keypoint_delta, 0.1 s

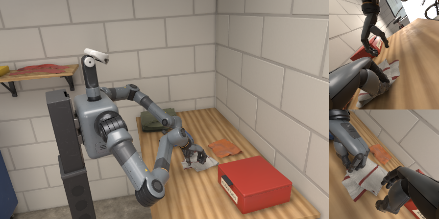R 111 776 1170, 0 100 0, 89 -1 46, 44, tips 17 17 123, 26 77 124, 6 77 124, -15 77 121. L 79 823 1299, 9 98 -18, -54 20 82, 0, tips 15 -37 124, 24 -49 124, 6 -49 124, -13 -47 121. Base. Camera 844, -2 37 93, 100 6 0

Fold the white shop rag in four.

R500500500t500500501i500499500m500500500r500500500 L501490500499501499499501499t508459477i498523487m500511494r499500500
